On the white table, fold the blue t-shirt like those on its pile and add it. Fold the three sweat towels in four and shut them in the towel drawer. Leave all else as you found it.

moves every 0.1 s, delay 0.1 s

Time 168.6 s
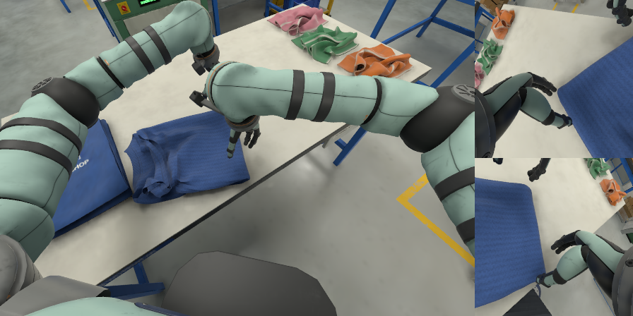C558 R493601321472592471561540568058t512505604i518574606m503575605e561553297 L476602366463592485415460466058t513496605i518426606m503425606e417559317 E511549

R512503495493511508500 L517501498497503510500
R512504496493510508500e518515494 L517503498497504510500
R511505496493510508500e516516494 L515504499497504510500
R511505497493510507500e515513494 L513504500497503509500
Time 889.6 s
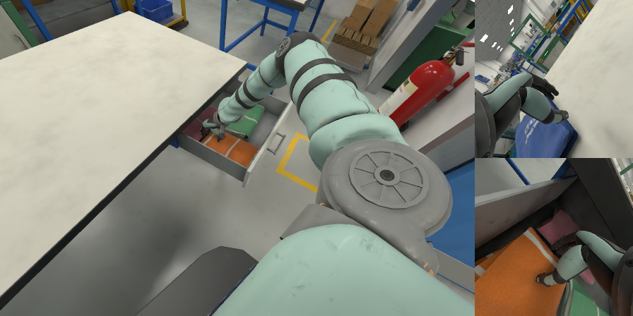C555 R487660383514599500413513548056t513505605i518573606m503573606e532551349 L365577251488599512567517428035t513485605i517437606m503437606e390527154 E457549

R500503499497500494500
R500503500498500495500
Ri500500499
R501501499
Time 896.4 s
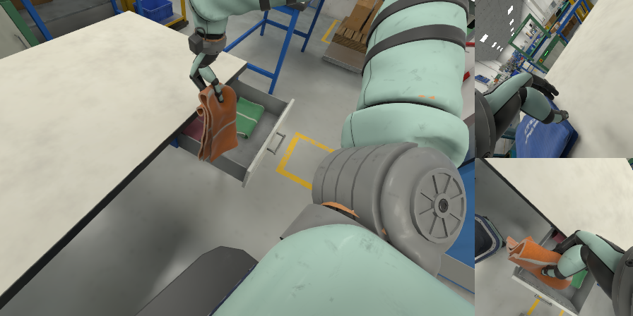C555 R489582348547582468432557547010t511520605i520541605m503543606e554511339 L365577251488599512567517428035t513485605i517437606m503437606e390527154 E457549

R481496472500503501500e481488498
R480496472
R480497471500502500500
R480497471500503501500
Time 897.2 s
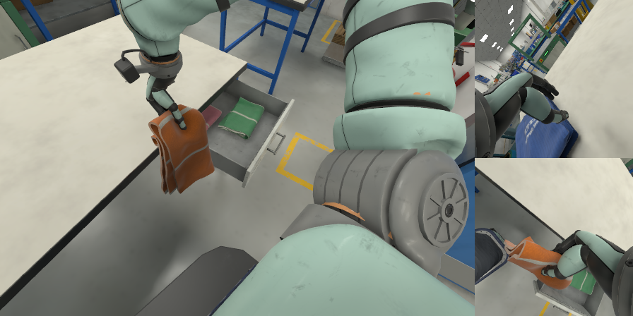C555 R470581324544583465435556551009t510520605i520541605m503543606e536502336 L365577251488599512567517428035t513485605i517437606m503437606e390527154 E457549

R482499474500502501500
R482499474500502501500
R483499475500503500500m501490495e473493489
R483500475499503500500e473494488
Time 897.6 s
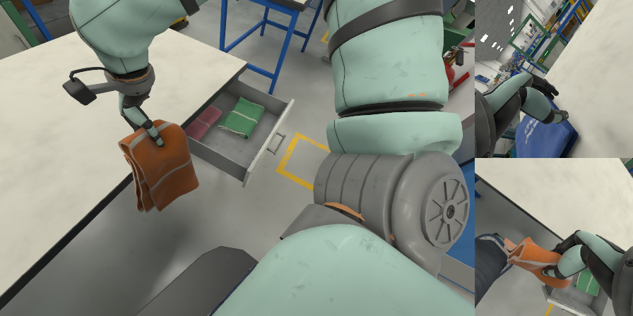C555 R462581312543583464437556554009t510520605i520541605m503543606e525499333 L365577251488599512567517428035t513485605i517437606m503437606e390527154 E457549

R482500475499502501500
R482500475500502501500t505529491i496486493
R483501475500503501500
R483501474
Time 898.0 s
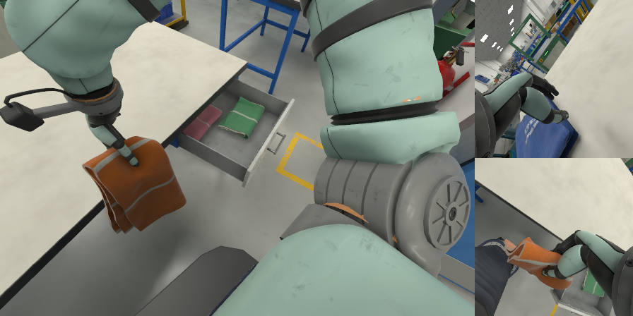C555 R453582300542583463439556556009t509520605i519541605m501542606e513496327 L366577251488599512567517428035t513485605i517437606m503437606e390527154 E457549

R483501475500502500500
R483502475500503500500
R482502475500503501500
R482502475499503501500
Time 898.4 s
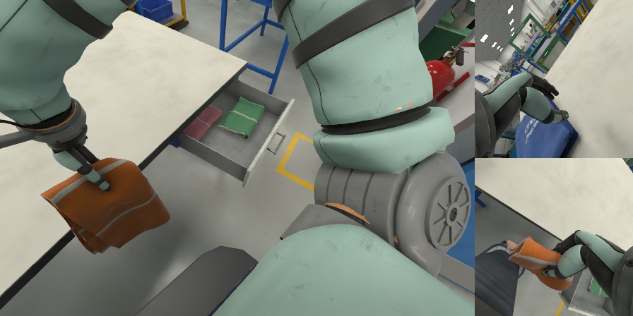C555 R445583289540583461441556558009t509520605i519542606m501542606e502496320 L366577251488599512567517428035t513485605i517437606m503437606e390527154 E457549

R483503475
R484503477500502501500
R486502480
R490501484500502500500
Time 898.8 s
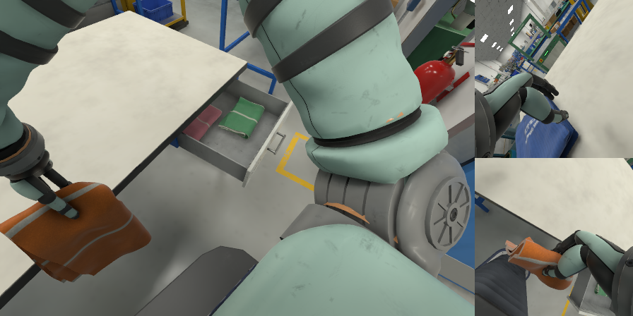C555 R436585277539583460443556560009t509520605i519542605m501542606e490498311 L366577251488599512567517428035t513485605i517437606m503437606e390527154 E457549

R494501489
R497500495
R500499499
hold
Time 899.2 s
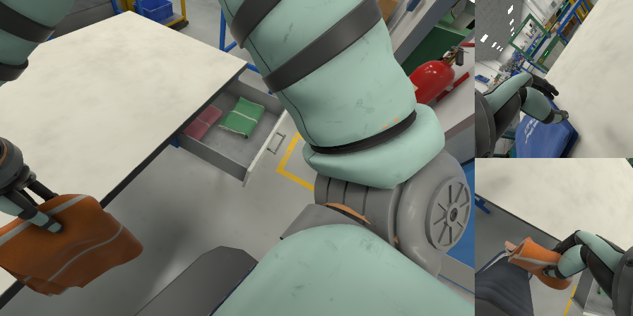C555 R433586275539583459444556561009t509520605i519542605m501542606e488499309 L366577251489599512567517428035t513485605i517437606m503437606e390527154 E457549

hold
hold
hold
R502498500
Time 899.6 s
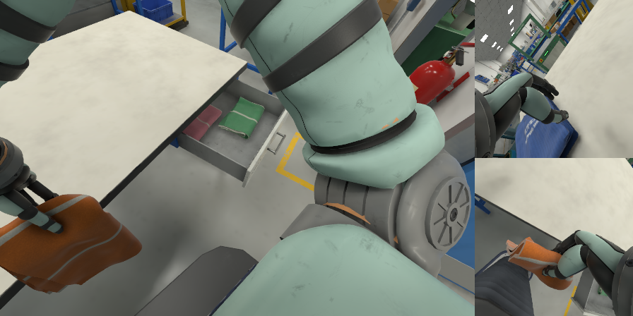C555 R433586274538583459444556561009t509520605i519542605m501542606e488499309 L366577251489599512567517428035t513485605i517437606m503437606e390527154 E457549

R502498501
hold
hold
hold
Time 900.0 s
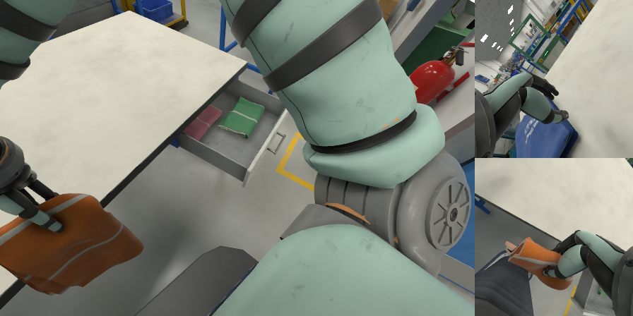C555 R434585275538583459444556561009t509520605i519542605m501542606e488498309 L366577251489599512567517428035t513485605i517437606m503437606e390527154 E457549

B500500501
B503496510
B507489525
B512482541
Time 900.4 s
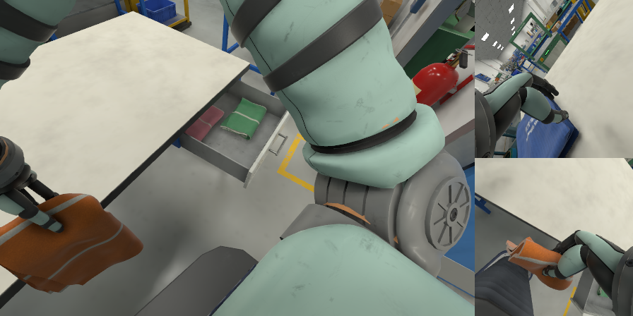C555 R434585275538583460444556561009t509520605i519542605m501542606e489499310 L366577251489599513567517428035t513485605i517437606m503437606e389527156 E457549

R503499503 B516477554
B518474561
B519473562
B517476557
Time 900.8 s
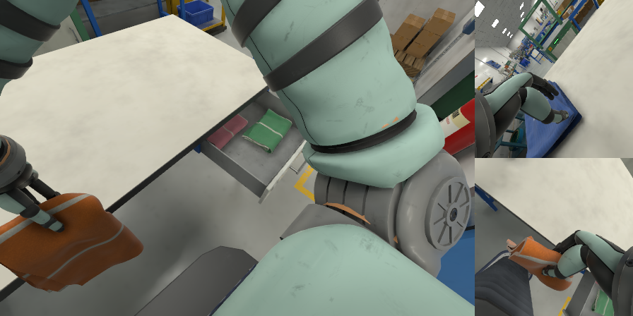C555 R434586275538583459444556561009t510520605i519542606m501543606e490498308 L366577251488599512567517428035t513485605i517437606m503437606e387527156 E457549

B513480546
B509486531
B504494515
hold
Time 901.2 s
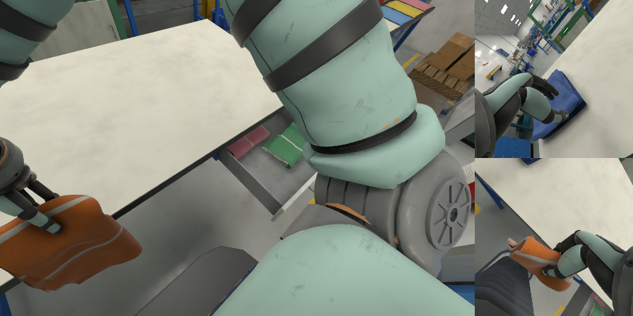C555 R434585274538583459444556561009t511521605i519542606m501543606e488498308 L366577250488599512567517428035t513485605i517437606m503437606e389527154 E457549

hold
hold
hold
hold
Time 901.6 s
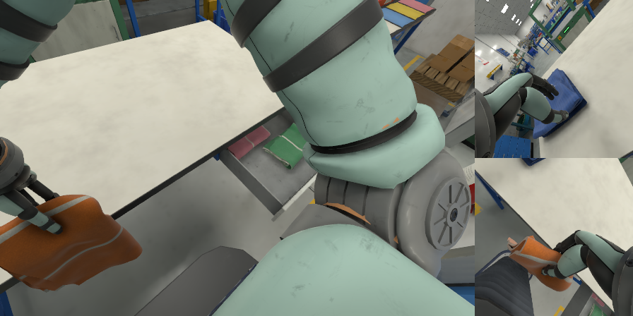C555 R434585275538583459444556561009t511521605i519542606m501543606e488498310 L366577251489599513567517428035t513485605i517437606m503437606e390527155 E457549

hold
hold
hold
E501500
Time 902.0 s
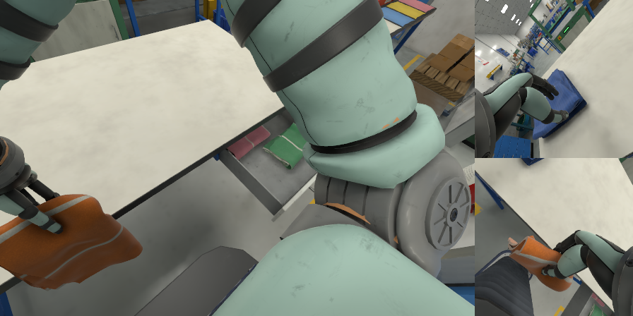C555 R434586275538583459444556561009t511521605i519542606m501543606e488498309 L366577251489599512567517428035t513485605i517437606m503437606e390527154 E457549

E516501
E544504
E578507
E605510
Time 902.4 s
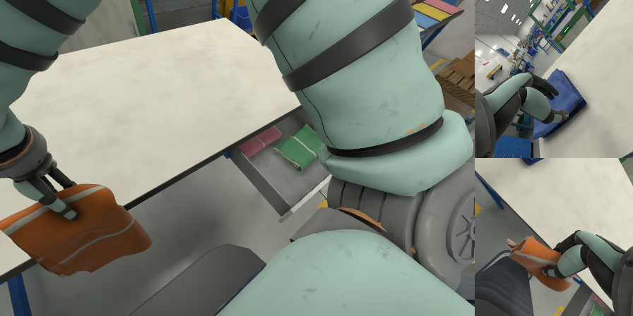C556 R438585281534583455451556566009t511521605i519542606m501543606e496498310 L368576265490599514559517421035t513485605i517437606m503437606e382527166 E463549

E618511
E614510
E593508
E559505
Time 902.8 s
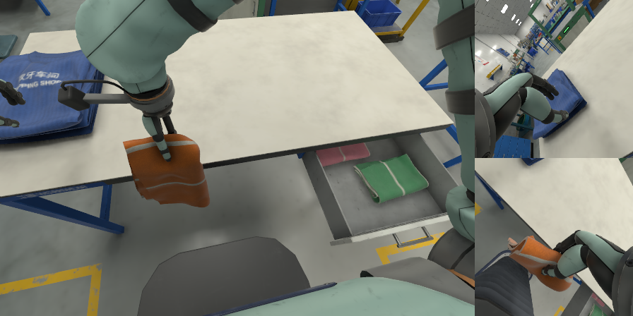C562 R467583302509583445488556582009t511521605i519542606m501543606e532496301 L398575321497599517515517403035t513485605i517437606m503437606e364525227 E492552

hold
hold
hold
hold
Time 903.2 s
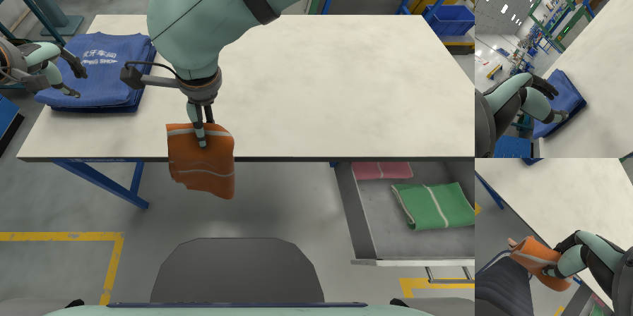C562 R478583306501583444500556583009t511521605i519542606m501543606e541496295 L411574334500599517500517401035t513485605i517437606m503437606e364525247 E500553

hold
hold
hold
hold
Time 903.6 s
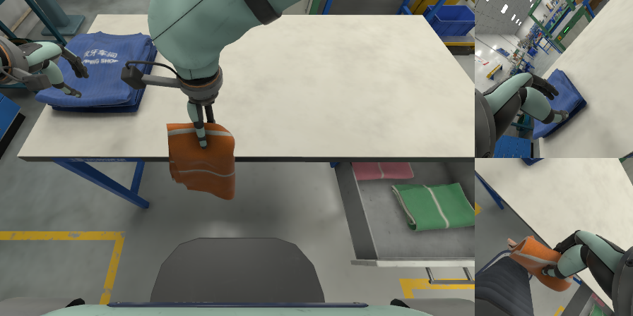C562 R478583306501583444500556583009t511521605i519542606m501543606e541496295 L411574334500599517500517401035t513485605i517437606m503437606e364525247 E500553

R501500502
R501503506
R501506511
R501507514
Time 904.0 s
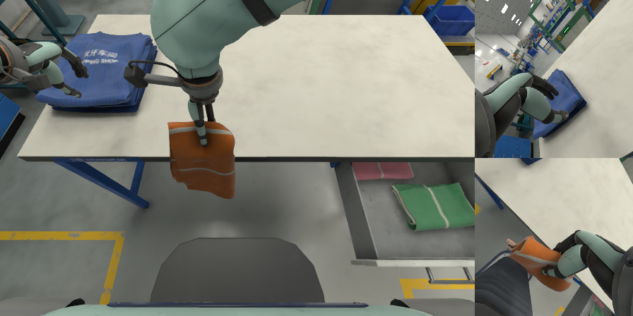C562 R478584308501583444500556583009t511521605i519542606m501543606e541497295 L411574334500599517500517401035t513485605i517437606m503437606e364525247 E500553

R501509516
R501510517
R501510517
R501511517
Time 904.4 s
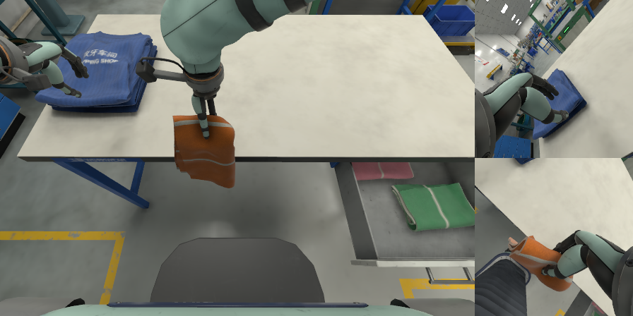C562 R478589316501583444500556583009t511521605i519542606m501543606e540503299 L411574334500599517500517401035t513485605i517437606m503437606e364525247 E500553

R501511517
R501511517
R501512517
R501512517502500500500
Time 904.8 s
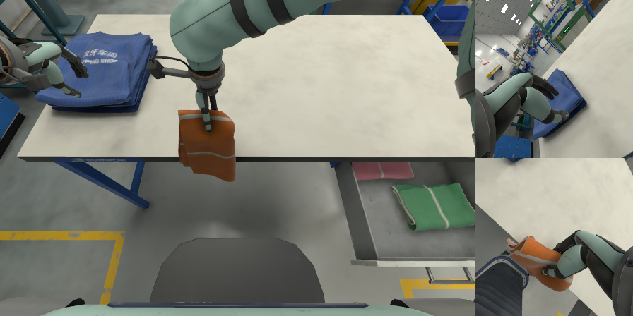C562 R477595324501583444500556583009t511521605i519542606m501543606e539510302 L411574334500599517500517401035t513485605i517437606m503437606e364525247 E500553

R501512516
R501512516502501501500
R501512516
R501512516502500500500
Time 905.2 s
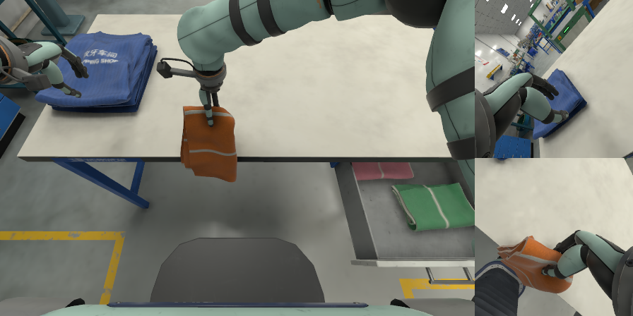C562 R477601332500584445500555584009t511521605i519543606m501543607e538517305 L411574334500599517500517401035t513485605i517437606m503437606e364525247 E500553

R501513516
R501513516502500500500
R501512516
R501511516503500501500
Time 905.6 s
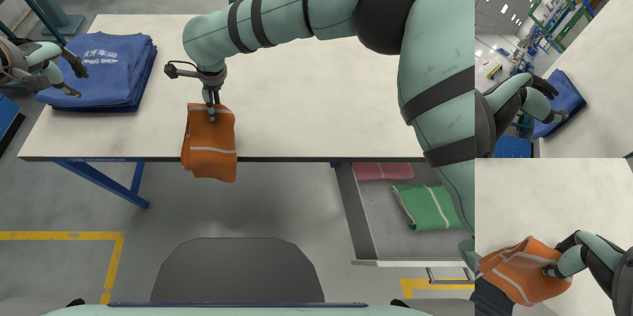C562 R478608340501585447500553585009t511521605i519543606m501543607e535525307 L411574334500599517500517401035t513485605i517437606m503437606e364525247 E500553

R501510514
R501509513502500500500
R501507510502500500500
R501504507
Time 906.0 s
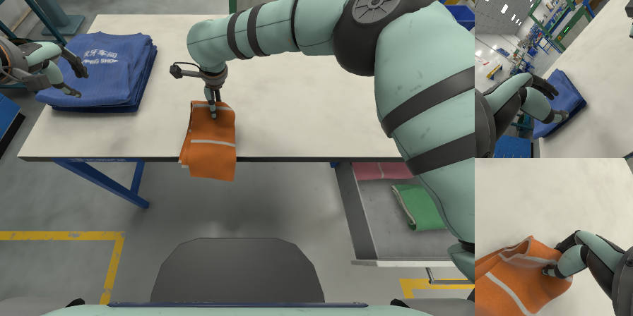C562 R477613347501586449500551586009t511521605i519543606m501543607e533532307 L411574334500599517500517401035t513485605i517437606m503437606e364524247 E500553

hold
R501499500502500500500e501505501
hold
hold
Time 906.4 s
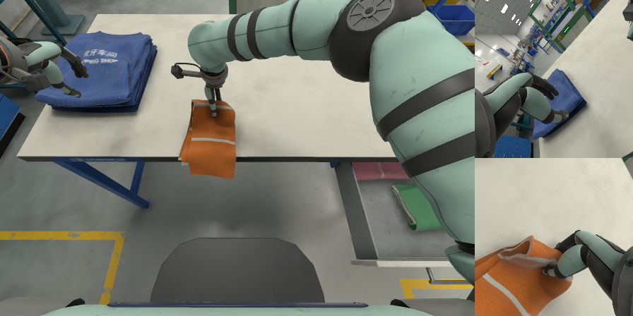C562 R477614348500587450500550587009t511521605i519543606m501543607e533534308 L411574334500599517500517401035t513485605i517437606m503437606e364524246 E500553

hold
hold
hold
hold
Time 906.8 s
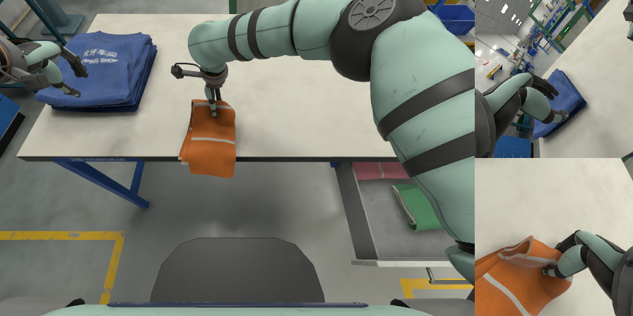C562 R477613348500587451500549587009t511521605i519543606m501543607e533535308 L411574334500599517500517401035t513485605i517437606m503437606e364524246 E500553

hold
hold
hold
hold
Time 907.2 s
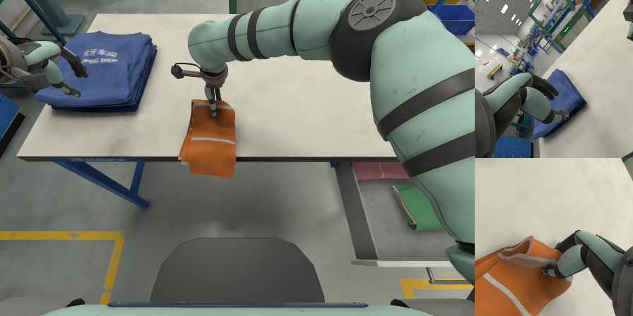C562 R477614348500587450500550587009t511521605i519543606m501543607e533535308 L411574334500599517500517401035t513485605i517437606m503437606e364524246 E500553

hold
hold
hold
hold
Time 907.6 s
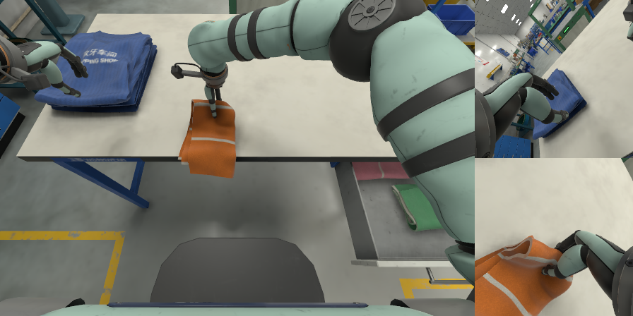C562 R477613348500587450500550587009t511521605i519543606m501543607e533535308 L411574334500599517500517401035t513485605i517437606m503437606e364524246 E500553

R501500502
R500502505
R500503507500499500500
R500503508
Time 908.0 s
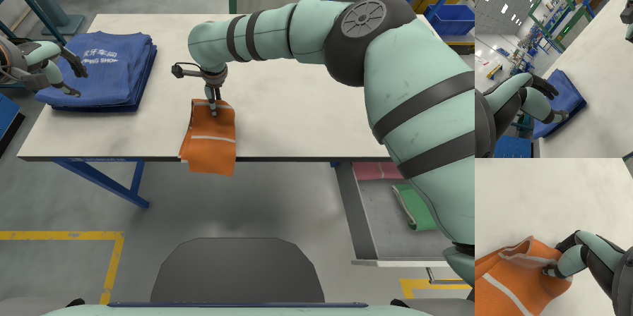C562 R477615350501587450500550587009t511521605i519543606m501543607e532536308 L411574334500599517500517401035t513485605i517437606m503437606e364524246 E500553

R500503507500499500500
R501502507501499500500
R500502507501499501500
R501502506500498501500
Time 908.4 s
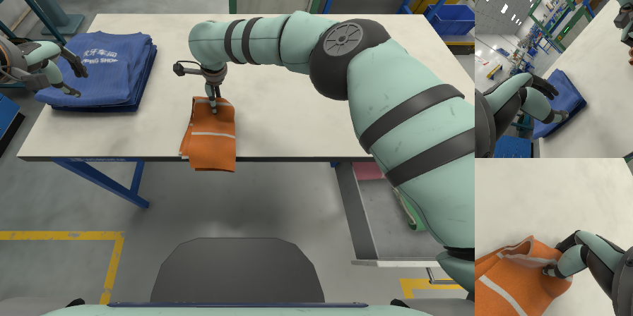C562 R477617354502587450498550587009t511521605i519543606m501543607e529542307 L411574334500599517500517401035t513485605i517437606m503437606e364524246 E500553

R501501503
R501499500501500500500
hold
hold
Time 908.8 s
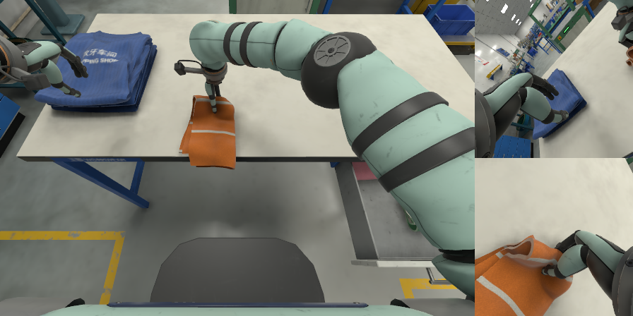C563 R477617356502587450497550587009t511521605i519543606m501543607e527545306 L411574334500599517500517401035t513485605i517437606m503437606e364524246 E500553

hold
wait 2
R502498498
hold
hold
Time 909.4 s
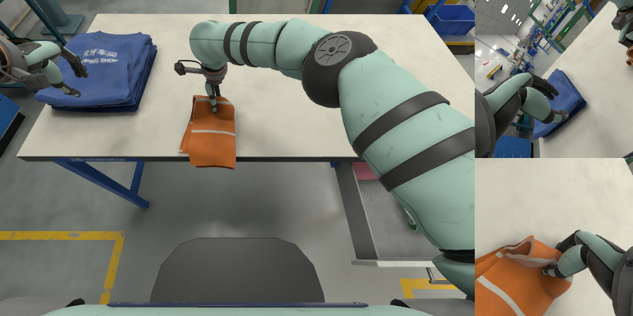C562 R477617356502587450497550587009t511521605i519543606m501543607e528545306 L411574334500599517500517401035t513485605i517437606m503437606e364524246 E500553

hold
R502495496502500500500t504525493i498487495m503493496
R503493493504500500500t502510497i499503500m502505499
R503495496505500500500t502493499i499520500m501522499
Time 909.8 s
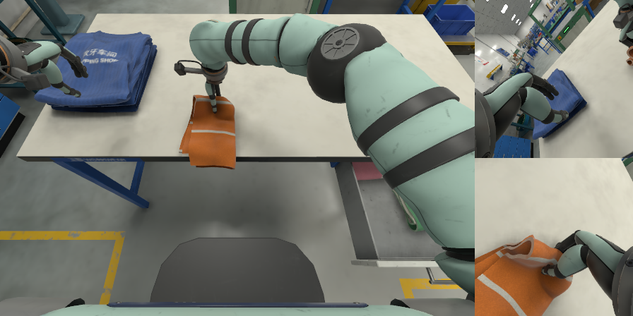C563 R477616355502588452497548588010t512521606i521543606m502544607e529543307 L411574334500599517500517401035t513485605i517437606m503437606e364524246 E500553

R502497500504500500500t501487499i497526500m501523500
R501498503504500500500t502484499i497521498m501519498
R501498504505500500500i497515498m501512498
R501498503505500501500t500496500i499506499m500505499
